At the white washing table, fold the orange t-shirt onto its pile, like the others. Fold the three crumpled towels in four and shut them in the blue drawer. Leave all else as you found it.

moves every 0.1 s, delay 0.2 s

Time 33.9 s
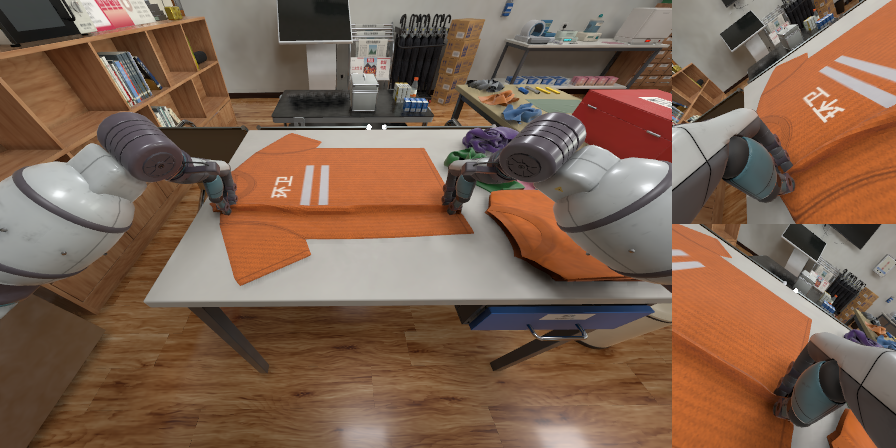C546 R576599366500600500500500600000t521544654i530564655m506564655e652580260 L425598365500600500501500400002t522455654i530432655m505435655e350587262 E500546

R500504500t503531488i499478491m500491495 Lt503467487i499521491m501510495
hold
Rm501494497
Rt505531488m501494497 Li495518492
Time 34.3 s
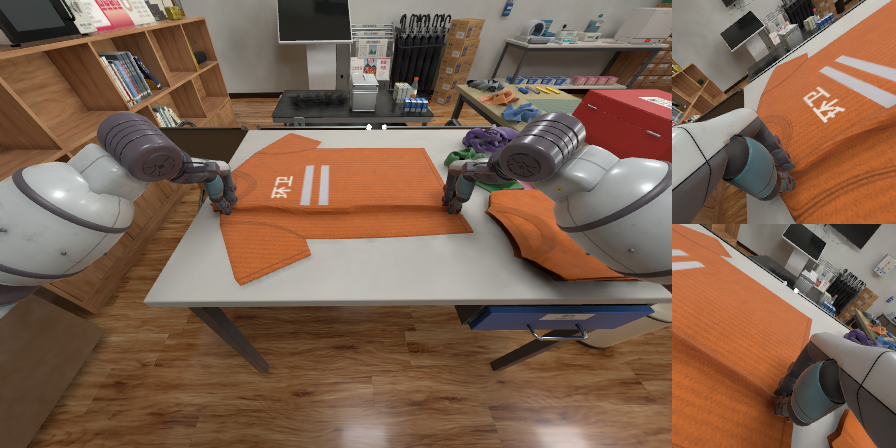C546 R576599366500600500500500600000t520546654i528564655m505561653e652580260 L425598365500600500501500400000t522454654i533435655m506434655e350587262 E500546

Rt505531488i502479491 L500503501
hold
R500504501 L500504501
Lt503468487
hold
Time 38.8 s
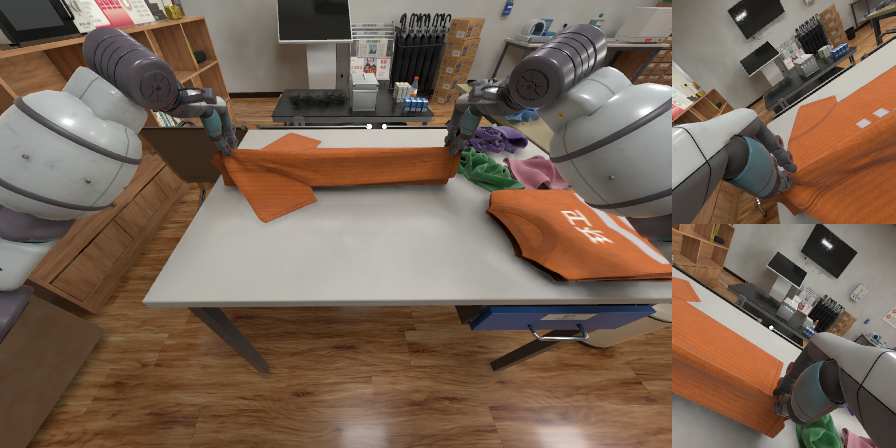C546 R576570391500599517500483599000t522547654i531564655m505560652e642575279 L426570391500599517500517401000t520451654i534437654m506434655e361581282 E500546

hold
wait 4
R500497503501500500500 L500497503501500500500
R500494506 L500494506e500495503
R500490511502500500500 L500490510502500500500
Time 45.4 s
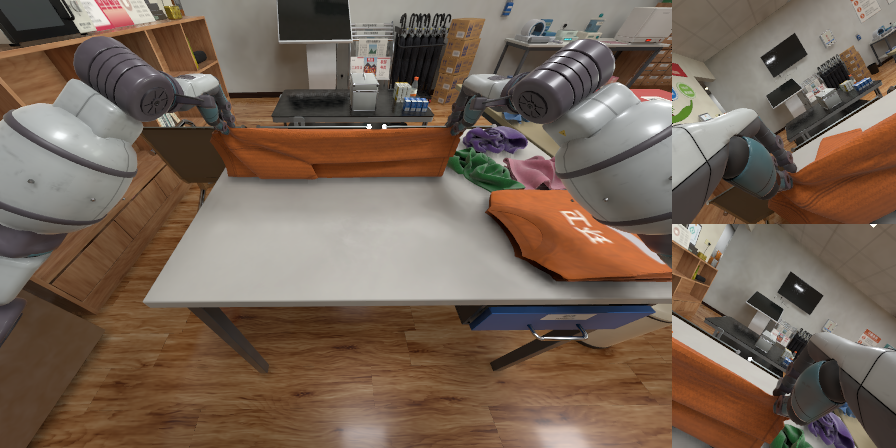C546 R577560398500589546499454589000t522547654i531564655m505560652e645577274 L425559397500589546501546411000t520451654i534437654m506434655e359583278 E500546

R501517483 L499517483500500500500e488503481
R500516483 L499515483
R500516482501500500500 L500516482
R500515482 L500516482501500500500
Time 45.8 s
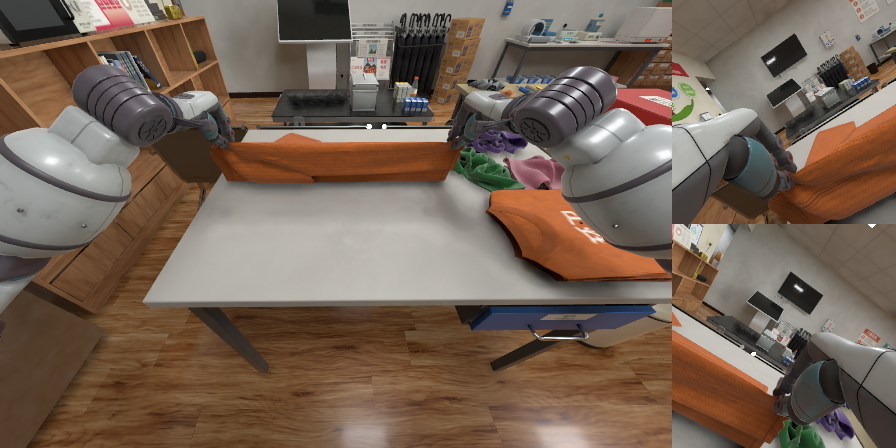C546 R577567391500589546500454589000t522547654i531564655m505560652e648579267 L425566390500589546501546411000t520451654i534437654m506434655e355586270 E500546

R501516483 L500517482
R501517484499500500500 L500517483499500500500
R500517484 L500517484
R500518484498500500500 L500517484
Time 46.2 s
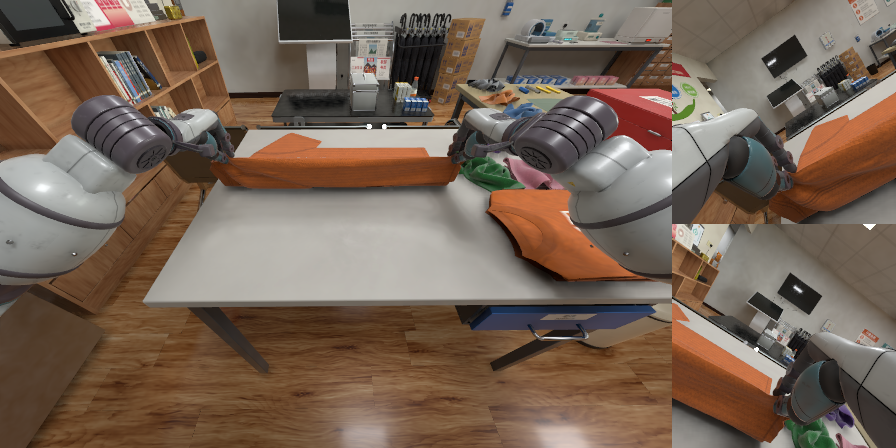C546 R577573384500588547500453588000t522547654i531564655m505560652e652580259 L425572383500588547501547412000t520451654i534437654m506434655e351588262 E500546

R500518483 L499517484499500501500
R500517483 L499517483
R500517484 L500518484499500500500
R501517484499500500500 L500517484
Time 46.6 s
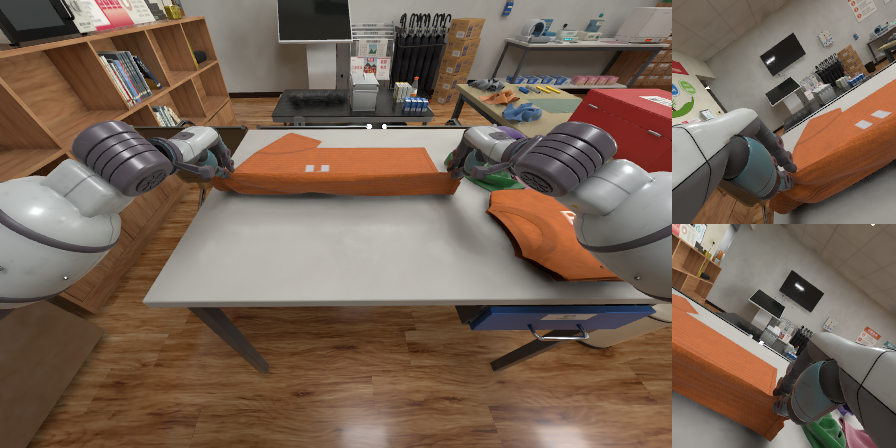C546 R577580377500589546500454589000t522547654i531564655m505560652e655580252 L425579376499589546500546411000t520451654i534437654m506434655e349589256 E500546

R500517484 L500517484499500500500
R501516483 L500516483
R500516483499500500500 L500516482498500500500e491495483
R500515482 L499515482
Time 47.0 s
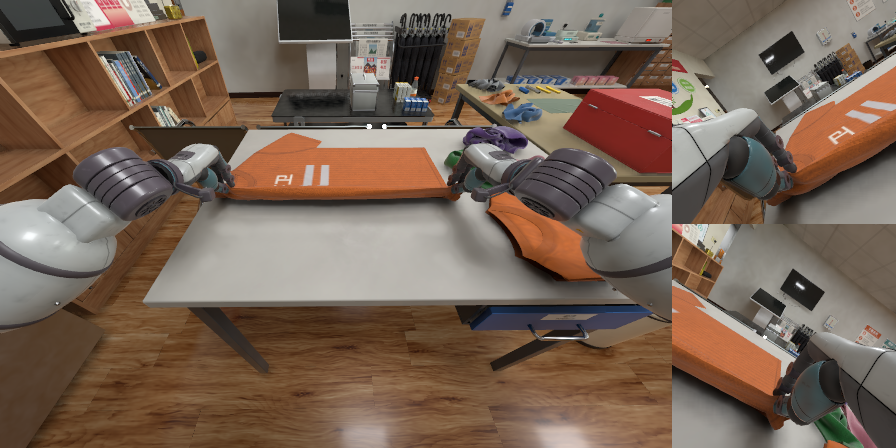C546 R577587370500589545500455589000t522547654i531564655m505560652e658579245 L426586370500589546500546411000t520451654i534437654m506434655e346590248 E500546

R500514482498500500500 L499513482
R500513481 L500512481499500500500
R501510482498500499500 L500510482498500500500
R500508483 L500509484
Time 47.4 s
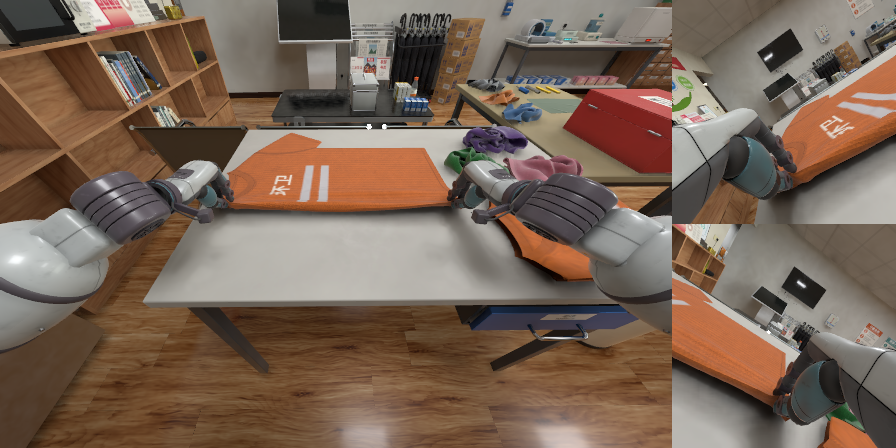C546 R577593363500590544500456590000t522547654i531564655m505560652e661577238 L425592362500590544500544410000t520451654i534437654m506434655e343588241 E500546

R500506488 L500506487
R500504491 L500504491499500500500
R500502495499500500500 L500502496
L500501498
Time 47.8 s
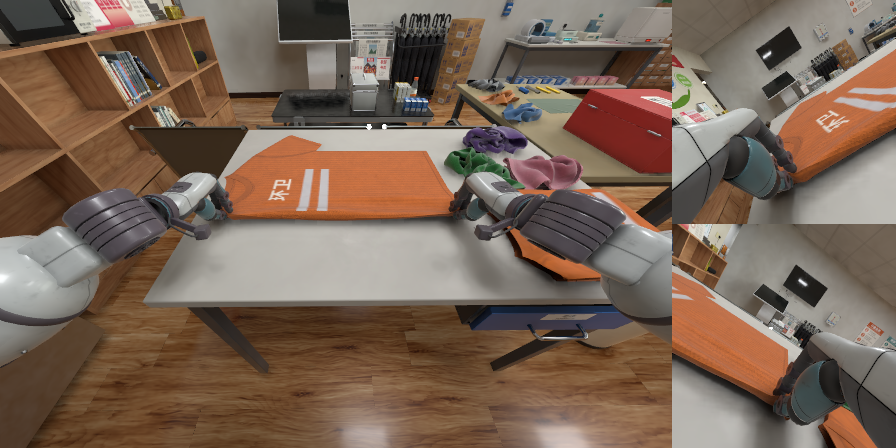C546 R577596357500590543499457590000t522547654i531564655m505560652e663573234 L426595356500590543501543410000t520451654i534437654m506434655e341587236 E500546

hold
hold
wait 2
Rt502525490i498483493m501498499 Lt504476490i495512494m501507496
Rt501506496i499504500m500513501 L499499500t502496497i496497499m500493499
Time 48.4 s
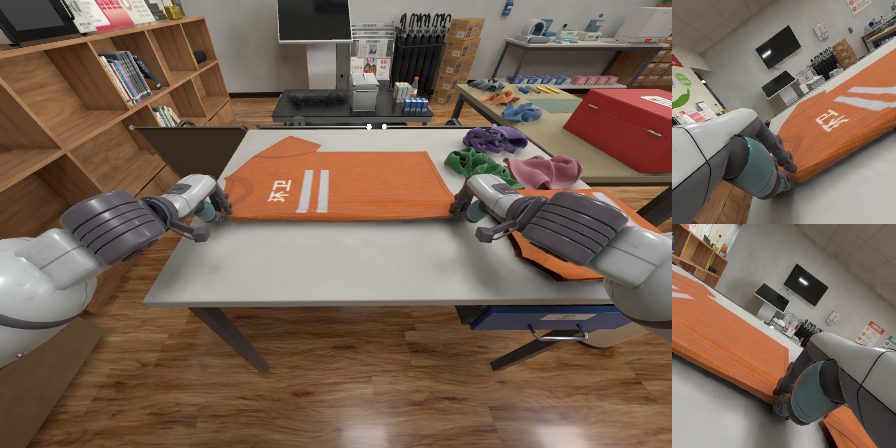C546 R577596356500591542499458591000t522547654i531564655m505560652e664572233 L426596355500591542501542409000t520451654i534437654m506434655e340586235 E500546

R501499500t499482500i499520501m500524502 Lt501520500i499477501m500480500
Rt499475501i499528500m500528502 L500499500t502527500i499473501m500475500
R500499500t500472501i498527499m500519501 L500499500t501530501i498477500m500480500
R499499500t500486499i499515498m500514500 Lt501515500i498486499m500489500
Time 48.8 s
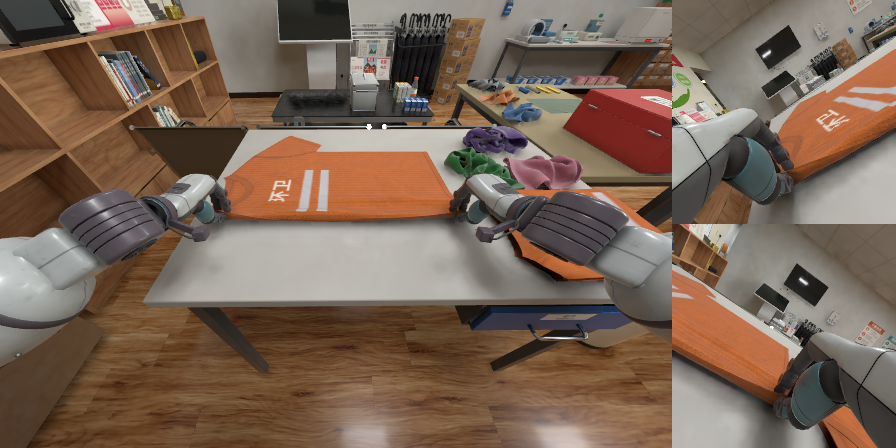C546 R577596356500591542499458591014t522541653i531574656m506576654e664572233 L425595355500591542501542409015t521458653i531425655m506422655e340586235 E500546

Rt500491499m500507500 L500499500t500509500i499494499
Rt500494500i500501500
R500500500500500501500t500494500 Lt500505500
L500500500
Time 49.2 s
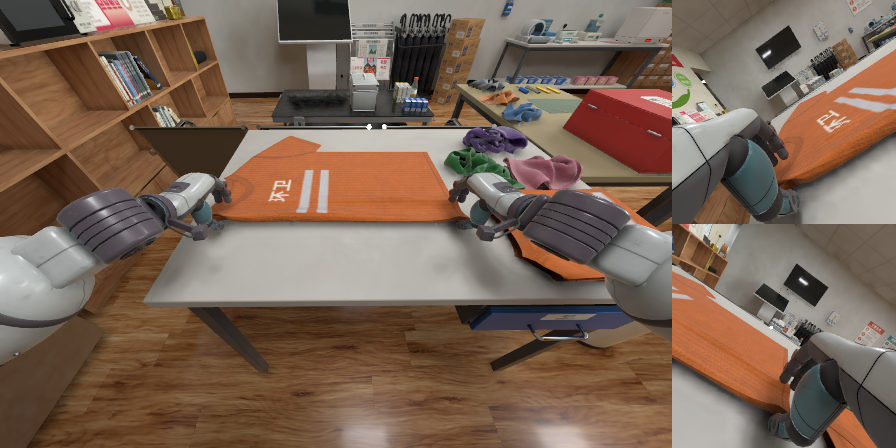C546 R577596356500591542499458591050t521523653i530594654m506594655e664572233 L425594355500591542501542409051t521477653i530406654m506406655e340586235 E500546

R500500500
L500499501
R500500500t500497501
hold
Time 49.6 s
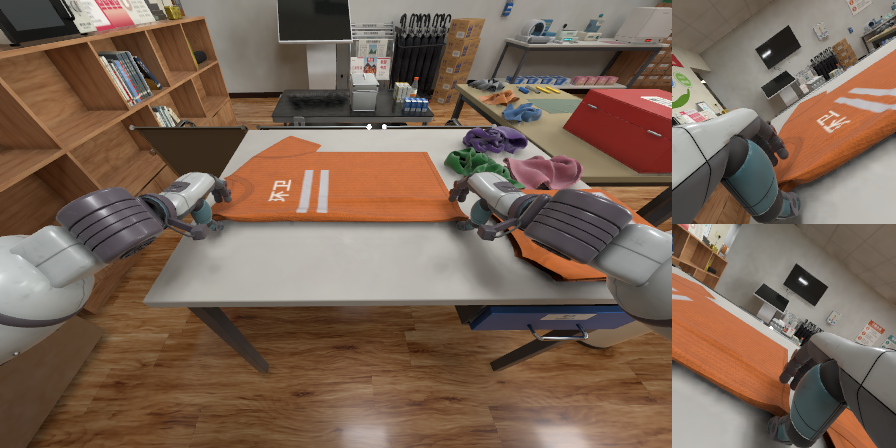C546 R577595356499591542500458591054t521520653i530595655m506594655e664572233 L425594355500591542500542409053t521479653i530405654m506406655e340585235 E500546

Rt500498501 Lt500500501
Lt500499501
hold
R500498498 L500498497t500499500
R499494493t500499500 L501494493500501500500t500499500
R499488489499501500500 L501488489499501500500
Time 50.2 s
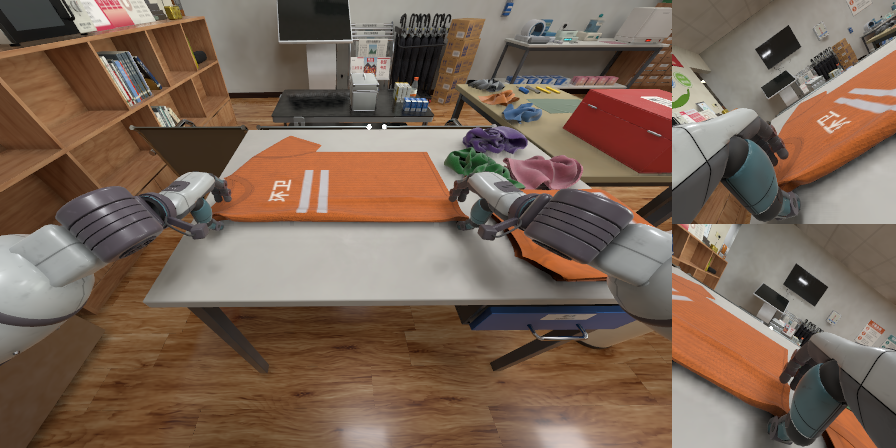C546 R577595356499591542500458591054t521521653i530595655m506594655e664571233 L425594355500591542500542409054t521480654i530405654m506406655e340585236 E500546

R499481486t500502500 L500482486
R500475491497500499500 L500475490497500500500e495484507
R500469500494500499500t500502500 L500469499495500500500e500487520
R501467512492500500500 L500468512492500500500e508494535
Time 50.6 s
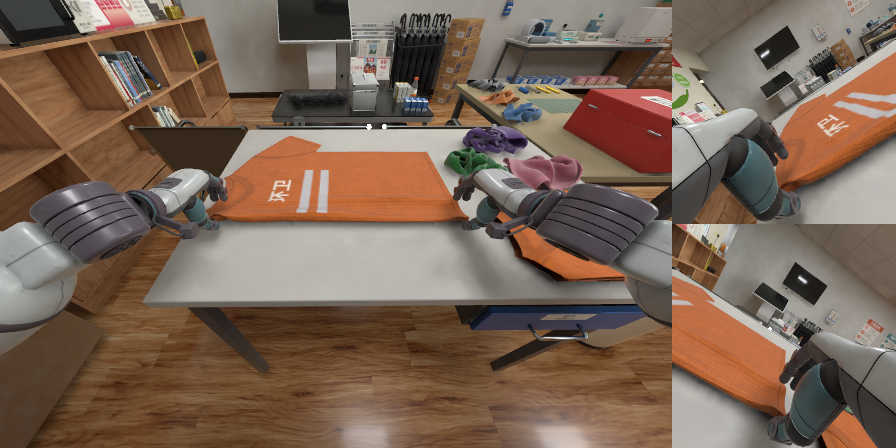C546 R577590351500591541500459591054t521520653i530595655m506594655e666567232 L426589351500591541500541409053t521479654i530405654m506406655e338582234 E500546

R500469522490500501500 L500470522490500500500
R500476527490500500500 L500475528489500500500
R499484530491500500500 L501484530491500500500
R499491532492500500500 L501491532492500500500
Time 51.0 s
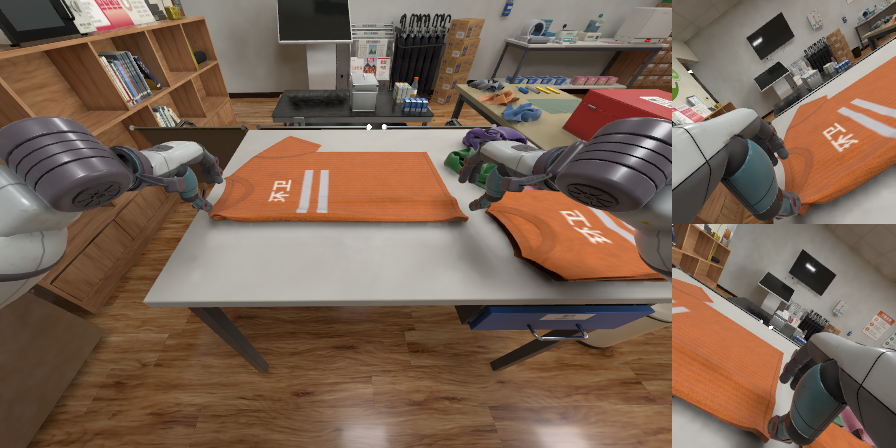C546 R577577356500595530500470595053t521521653i530595655m506594655e663568242 L426576355500595531500531405053t521479654i530405654m506406655e340579246 E500546

R500494535493500500500 L501495535494500500500
R500496538494500500500 L501496538494500500500
R500497540494500500500 L500497540494500500500
R500498541494500500500e476506538 L500497541494500500500
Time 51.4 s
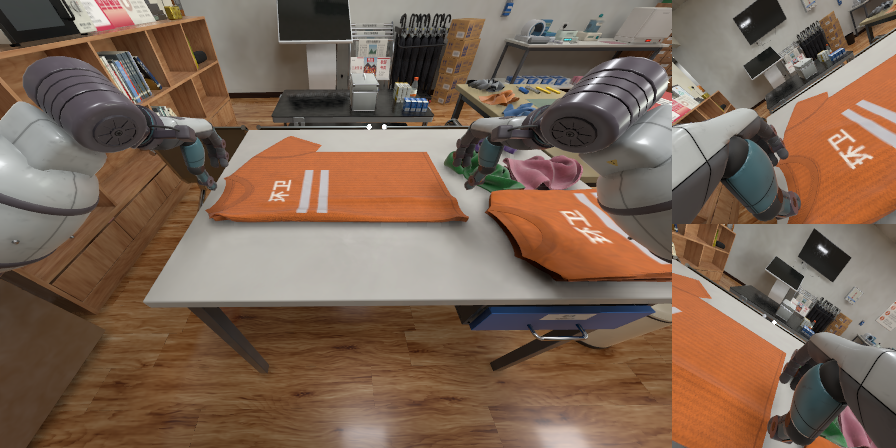C546 R577574369500598519500481598053t521521653i530595655m506594655e655573260 L426573368500598520500520402053t521479654i530405654m506406655e349581264 E500546

R500498540494500500500e475503537 L500499540494500500500
R500500539495500500500e477501533 L500500539495500500500
R500500538496500499500e479498529 L500501537496500501500
R501504536497500499500e480499526 L500503536497500501500
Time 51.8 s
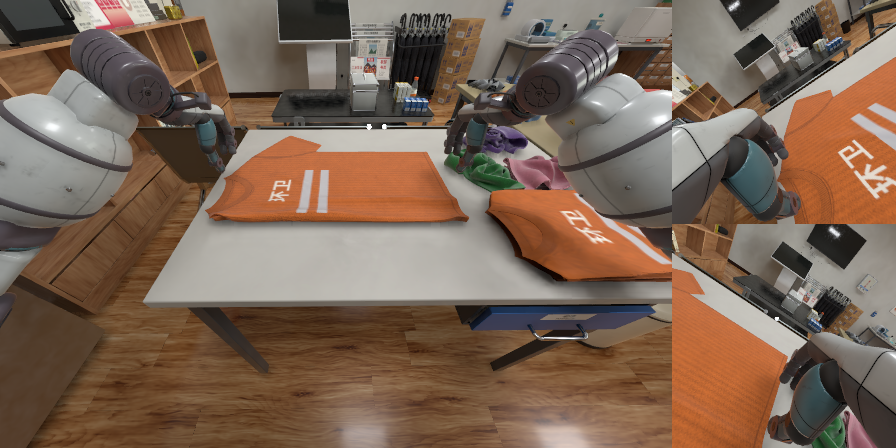C546 R576573385499600509500491600053t521521653i530595655m506594655e645575275 L426572384500600510500510400053t521479654i530405654m506406655e358580278 E500546

R501506536498500500500 L500506536498500500500
R501510536498501500500 L500510536498500500500
R500511535498501500500 L500512536498500500500
R500513533498500500500 L500513533498499500500e516496516
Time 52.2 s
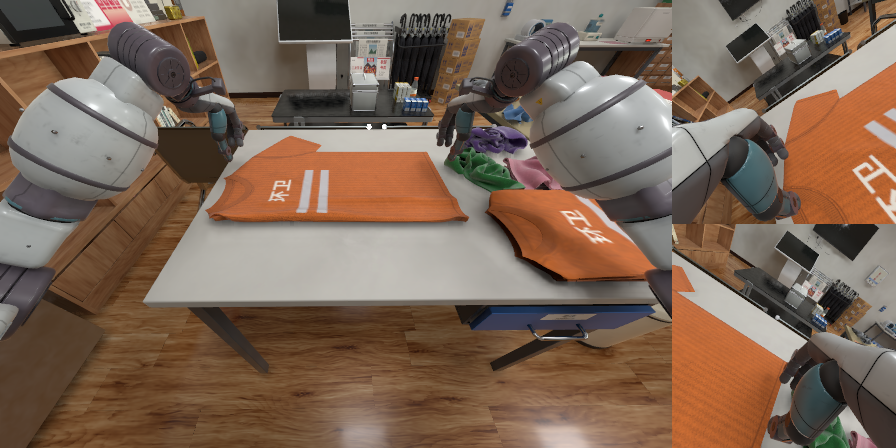C546 R577575400500600504499496600053t521521653i530595655m506594655e636574287 L426574399500600504499504400053t521479654i530405654m506406655e366578289 E500546

R501513530499500500500 L500513530499499500500
R501511524 L500511524
R500509517500500499500 L500509517500500500500
R501506511 L499505510500500500500
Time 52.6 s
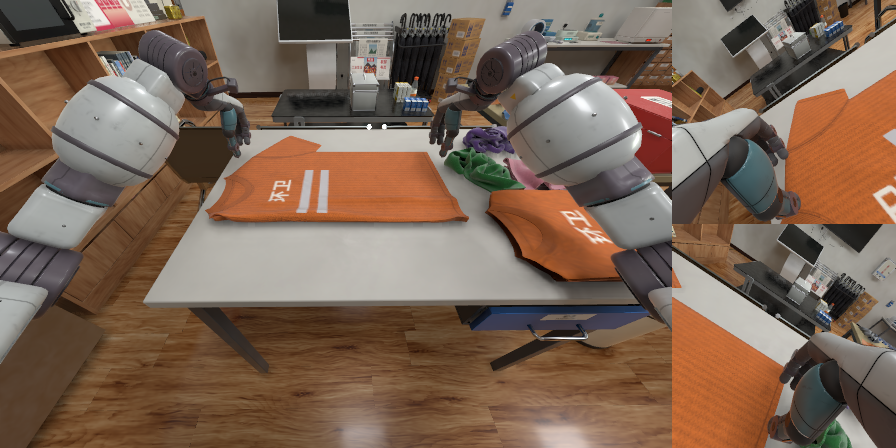C546 R576580412500600500500500600053t521521653i530595655m506594655e629573295 L426579412500600500500500400053t521479654i530405654m506406655e373577297 E500546

R500502505500500500500 L499503504
hold
hold
L500500500
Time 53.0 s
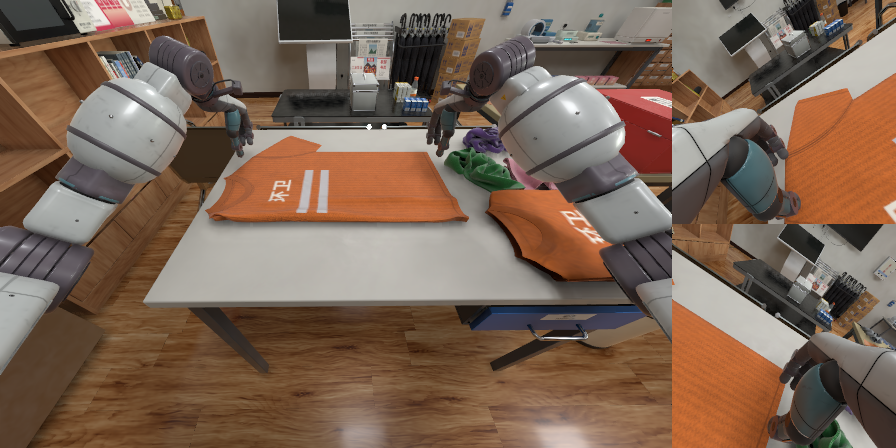C546 R577582416500600499500501600053t521521653i530595655m506594655e626573298 L426581416500600500500500400053t521479654i530405654m506406655e376576299 E500546

R500501500 L500501501
R500503502 L500502503
R499505504 L501505505
R499508507 L501508508
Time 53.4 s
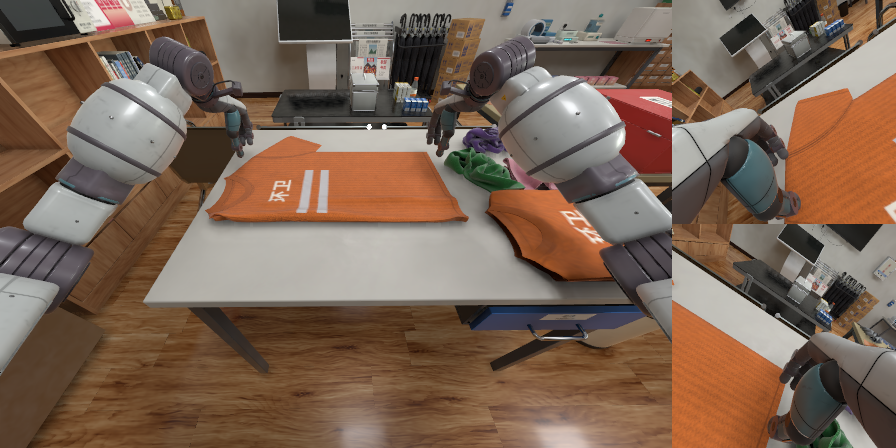C546 R577582416500600500500500600053t521521653i530595655m506594655e626573298 L426581416500600500500500400053t521479654i530405654m506406655e376577299 E500546

R499511510e493506504 L502512509
R499515511e492508503 L501515510
R499517510 L501517510
R499517507501500499500 L501517508
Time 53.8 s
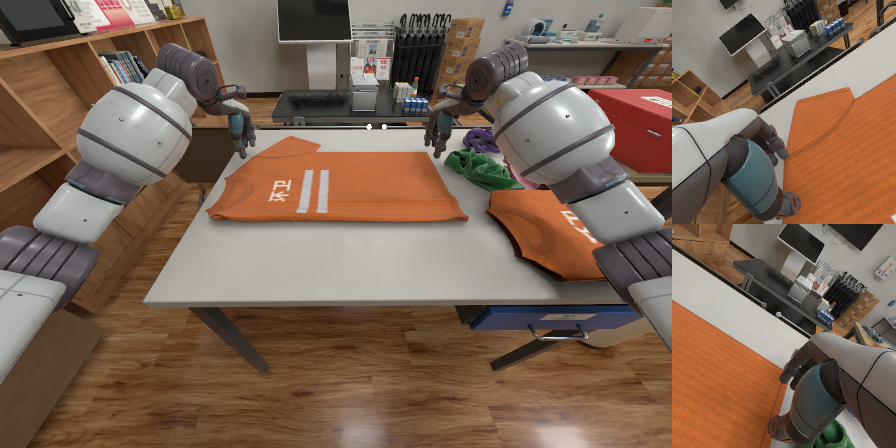C546 R576585419500600499500501600053t521521653i530595655m506594655e624574299 L426584419500600500500500400053t521479654i530405654m506406655e378577300 E500546

R500518504 L501518505
R500517502 L501517502
R500515501 L500515501501499500500
R500513500 L500512500
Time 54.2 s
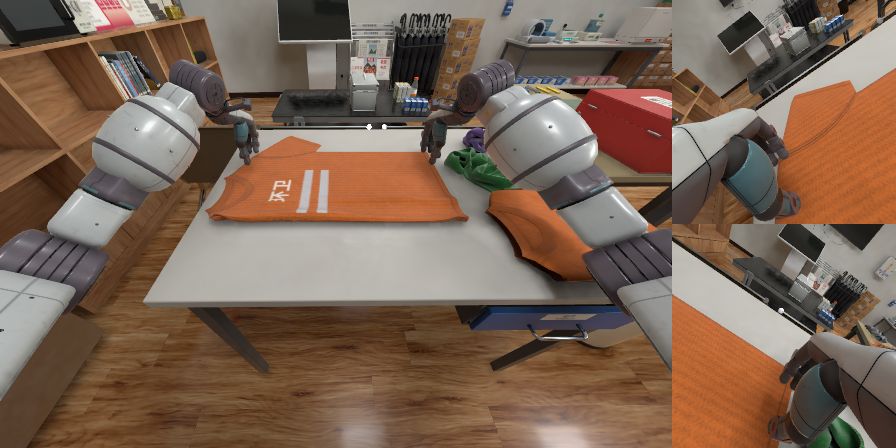C546 R576593422501600500500500600053t521521653i530595655m506594655e622577299 L427592422500600500500500400053t521479654i530405654m506406655e380580300 E500546

R501511500 L500509500
L501504500
hold
hold
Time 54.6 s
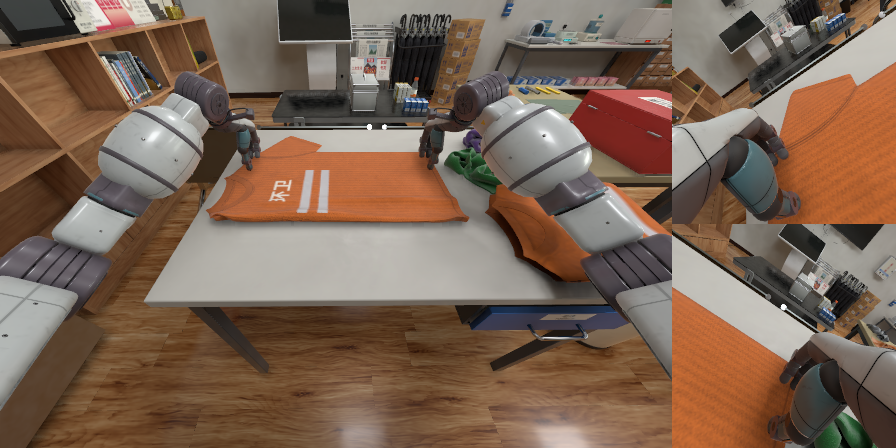C546 R576597422501600500500500600053t521521653i530595655m506594655e623579298 L427596422500600500501500400053t521479654i530405654m506406655e380583299 E500546

L501500501
hold
hold
R500502501
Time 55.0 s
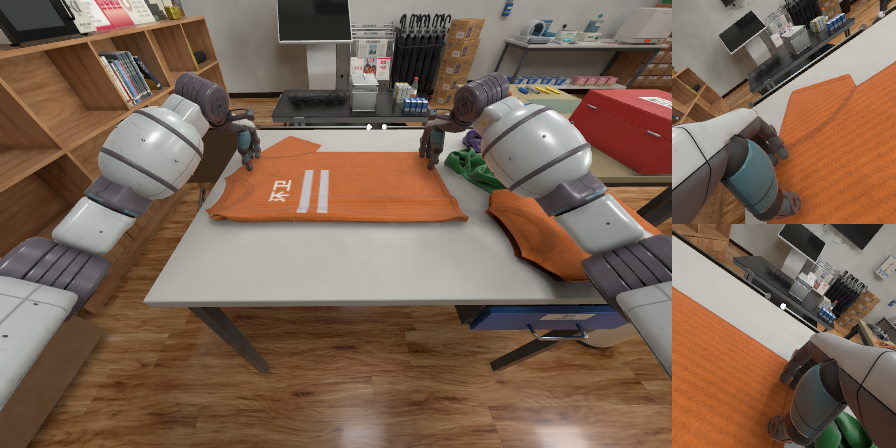C546 R576597422501600500500500600053t521521653i530595655m506594655e623579298 L427596422500600501501501400053t521479654i530405654m506406655e380583299 E500546

R500502501 L501502500
R500504501 L501503500
R500505501 L500505501
R500506501 L500505501
R500506500 L501505501
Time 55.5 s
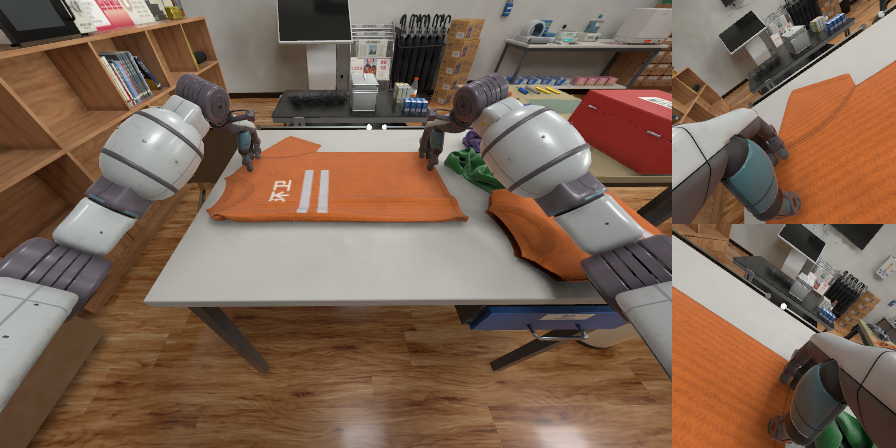C546 R576598422501600500500500600053t521521653i530595655m506594655e623579298 L427597422500600501501501400053t521479654i530405654m506406655e380583299 E500546

R501506500 L501504501
R501505501 L501504501
R501506501 L501505501
R501506501 L501505501
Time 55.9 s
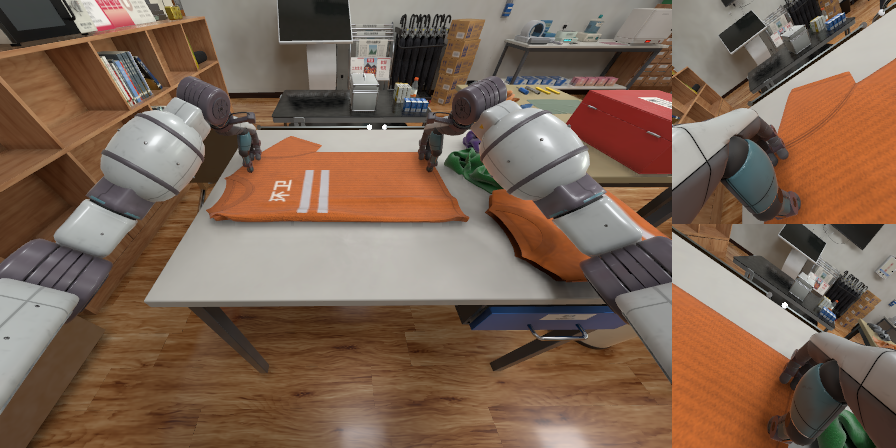C546 R576599422501600500500500600053t521521653i530595655m506594655e623580298 L427598422500600501501501400053t521479654i530405654m506406655e380584299 E500546

R501506501 Li500501501
Lt500499499m500499500
hold
Ri501499500 L501506501
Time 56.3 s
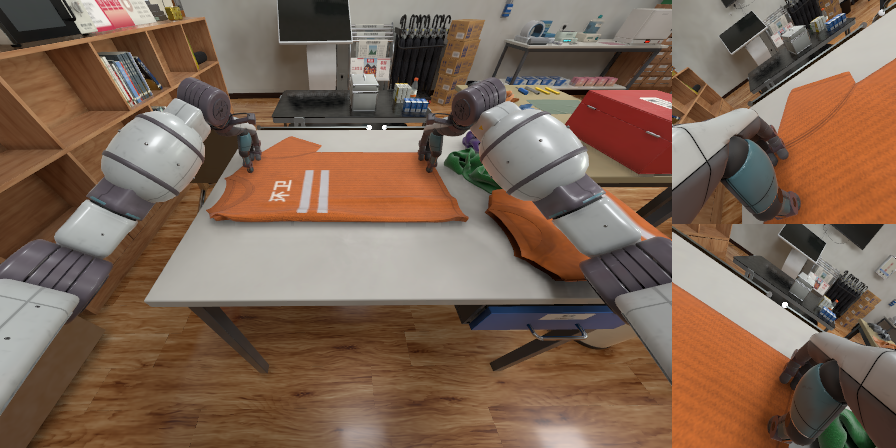C546 R576600422501600500500500600053t521522653i530595655m506594655e623580298 L427598422500600501501501400053t521479654i530406655m506406655e380584299 E500546

hold
hold
Lm501500500
hold
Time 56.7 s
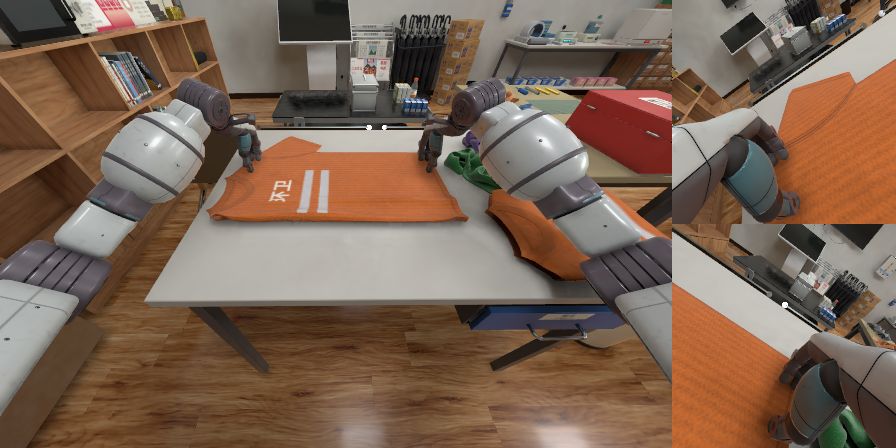C546 R576600422501600500500500600052t522522653i530594655m506594655e623580298 L427598422500600502501502400052t521478653i529406655m506406654e380584299 E500546

Ri500499499 Li501500499
R501506502 Lt500500501
Ri499500499
Re504496499 Lm499500500
Re511486498 Lt500501500
Ri500500501e516477497
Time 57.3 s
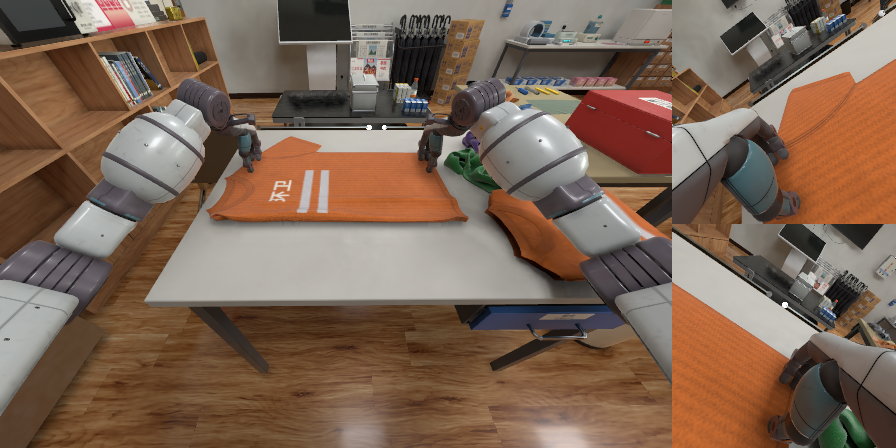C546 R576600423501600500500500600052t522522653i530593654m506594655e623580298 L427598422500600502501502400052t521478653i530406654m506406654e380584299 E500546

Rm500501500e517474497 L500505501
Ri500501501e516475496
Re514475497 Li500500501
Rt499501499e513474497 Lm500499501
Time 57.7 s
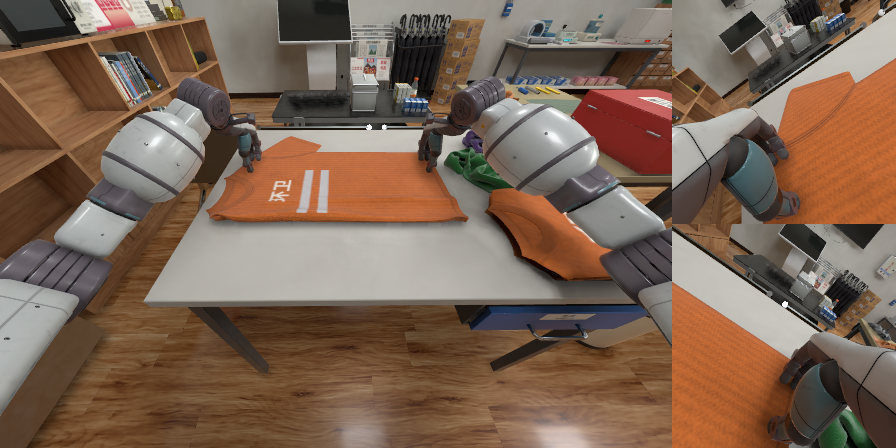C546 R576600422501600500500500600052t521521653i530594654m506594654e627572298 L427598422500600501501501400052t521478653i530406654m506406654e380584299 E500546

Re511474498
Ri501501500e509479498
Rt500501500
Li499499500
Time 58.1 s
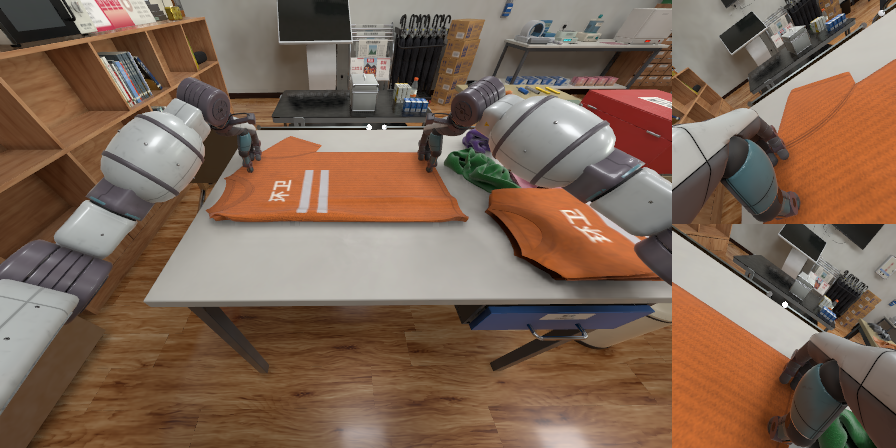C546 R576600422501600500500500600053t521521653i530594655m506594654e632561297 L427598422500600501501501400052t521478653i530406655m506406654e380584299 E500546

hold
Ri500501500 Lt501500500
Rm500501500
Rt500501501 Li500499500
hold
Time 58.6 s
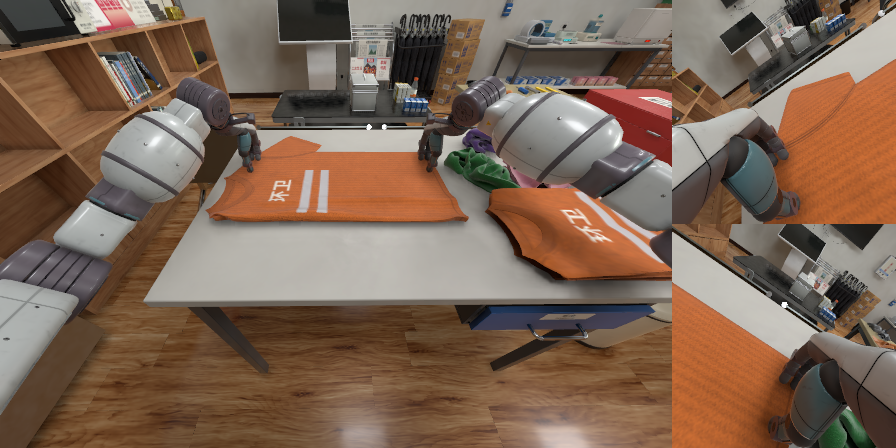C546 R576599422501600500500500600052t521522653i530594654m506594654e633558297 L427598422500600501500501400052t521478653i529406655m506406655e380584299 E500546

Rm500501501 Le499497501
Le492488500
Ri499501500 Le486479500
Lm500498500e484475500
Li501499500e485475500
Le486475500
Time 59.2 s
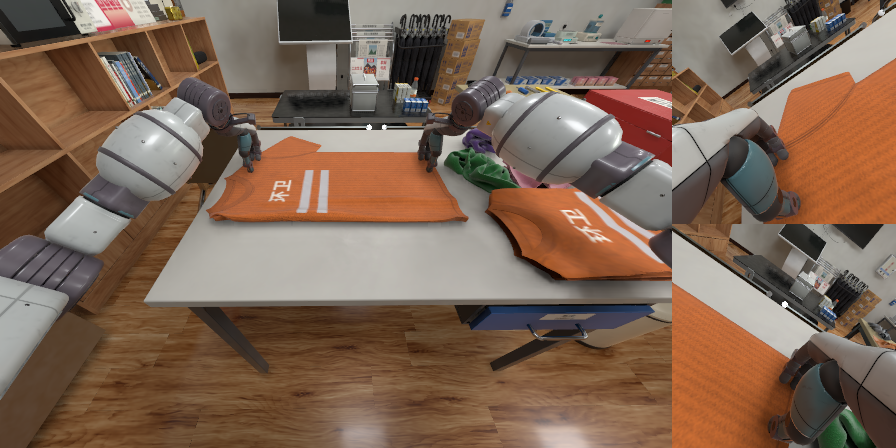C546 R576600422501600500500500600052t521522653i530594654m506595655e633558297 L427598422500600501500501400052t521478653i529406655m506406654e377580298 E500546

Le488476500
hold
Rt500499500
hold
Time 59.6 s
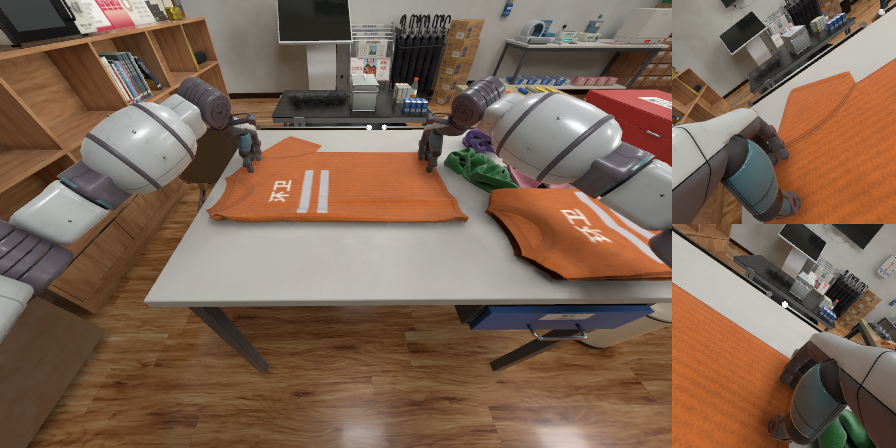C546 R576600422501600500500500600052t521522653i529595654m506595655e633558297 L427598422500600501501501400053t522478653i530406654m506405654e371570298 E500546

Ri501500501
Lm500500501
hold
Rt500503500i500497500m500497500 Lt500497500i500502500m500502500
Rt500505500i500493500m500495500 Lt500495500i500504500m500505500
R500505501m500495500 Li500504500
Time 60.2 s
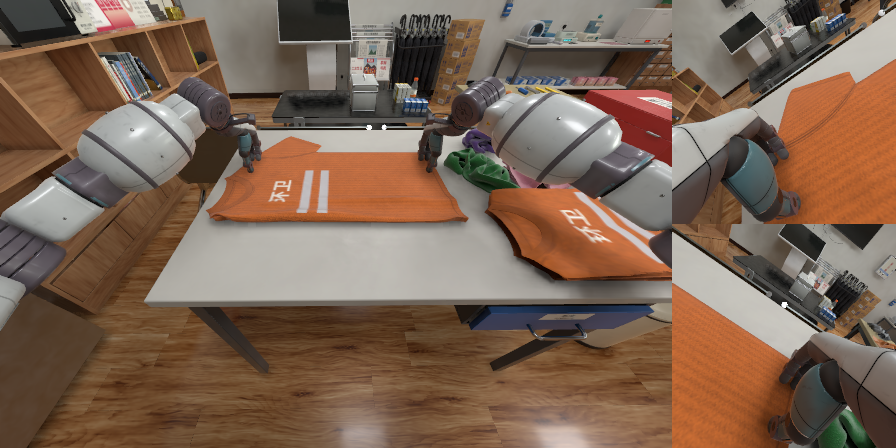C546 R576600423501600500500500600052t521522653i530594655m506594655e633558297 L427598422500600501501501400052t522478653i530406654m506405655e370569298 E500546

Rt500505500i500493500m500495500 L500506500t500495500i500504500m500505500
Rt500505500i500492499m500495500 Lt500496500i500504500m500505500
Rt500505500i500492499m500495500 Lt500496500i500504500m500505500
Rt500505500i500493500m500495500 Lt500495500i500504500m500505500
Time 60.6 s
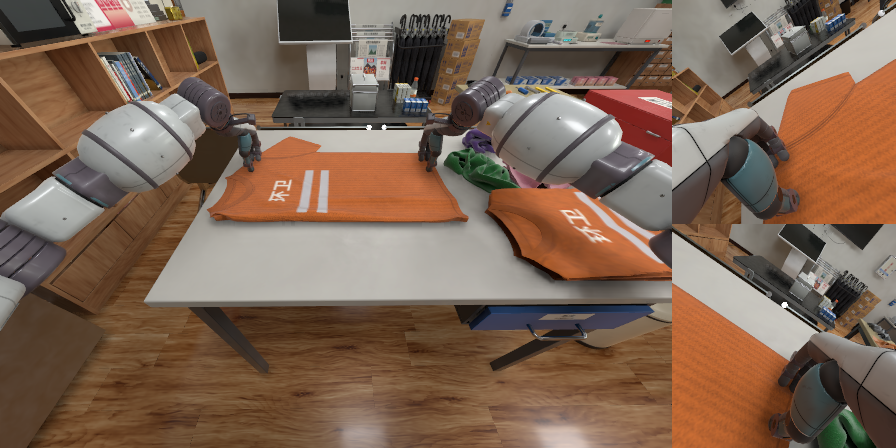C546 R576600423501600500500500600043t521525654i530588655m506588655e633558297 L427598422500600501500501400044t522474653i530410654m506411654e370569298 E500546

Rt500506500i500495500m500495500 Lt500495500i500504500m500505500
Rt500507500i500495500m500495500 Lt500495499i500504500m500504500
R500504501t500507500i500493500m500495500 Lt500494499i500504500m500504500
Rt500508500i500494500m500495500 L499505501i500504500m500504500
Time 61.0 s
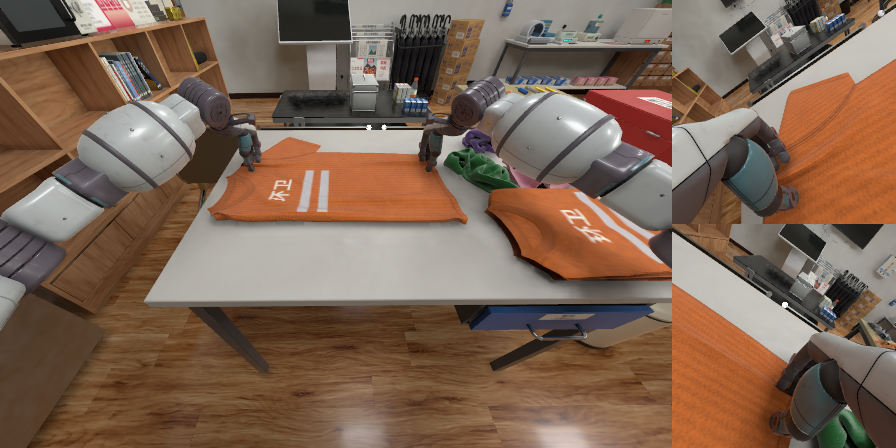C546 R576600423501600500500500600033t521528654i530580655m506582655e633558297 L427598422500600501500501400036t522471654i530414654m506417654e370569298 E500546

R500505501t501508499i500494500m500495500 Li500504500m500504500
Rt501508499i500493499m500495500 L499506500t499497500i500504500m500504500
Rt501508499i500493499m500495500 Li500504500m500504500
R501504501i500493500m500495500 Lt499497500i500504500m500504500
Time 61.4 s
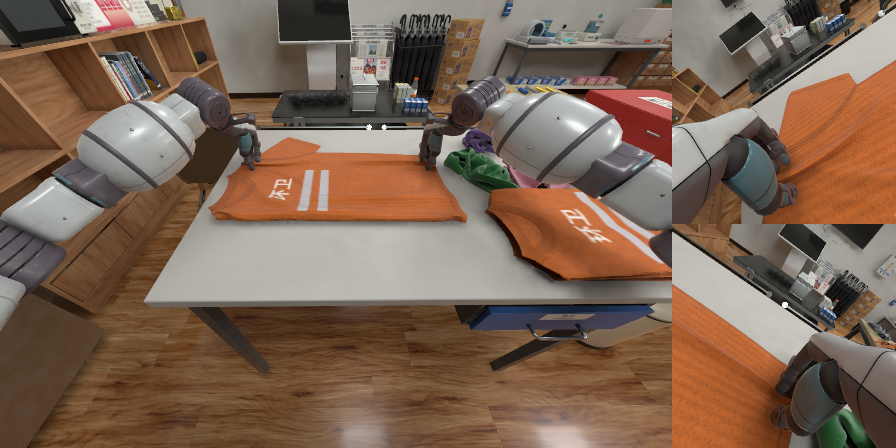C546 R576600422501600500500500600020t521535654i530573655m506576655e633558297 L427598422500600501500501400027t522467653i530418654m506421654e370569298 E500546

Rt500506500m500495500 Lt500496500i500504500m500504500
R500505501t500506500i500494500m500495500 Li500504500m500504500
R500505501t500506500i500493499m500495500 Lt500496500i500504500m500504500
Rt500508500m500495500 Lt500496500i500504500m500504500
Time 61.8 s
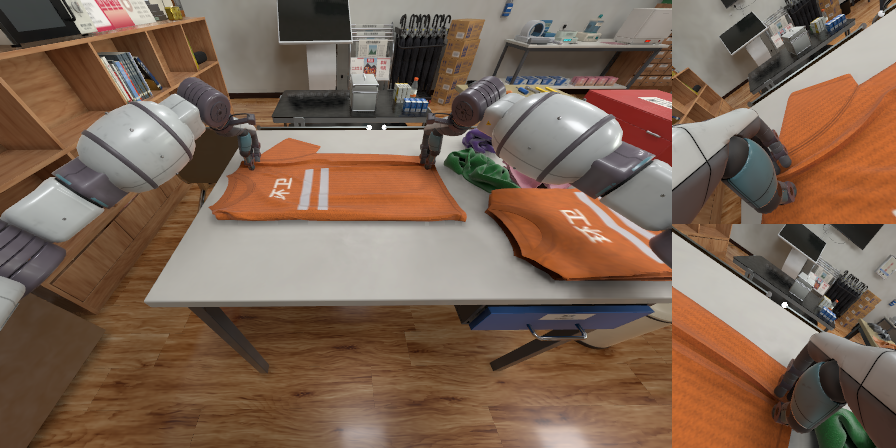C546 R576600422501600500500500600009t522540654i530567656m506570655e633558297 L427598422500600501500501400019t521464653i530422654m506425654e370569298 E500546

Rt500503499m500494500 Lt500496500i500504500m500504500
Rm500494500 Lt500495500i500504500m500504500
Rt500509498i499495499m500499499 L500505501t500495500i500504500m500504500
R500504501t501520495i499489496m500497497 Lt499495500i500504500m500504500
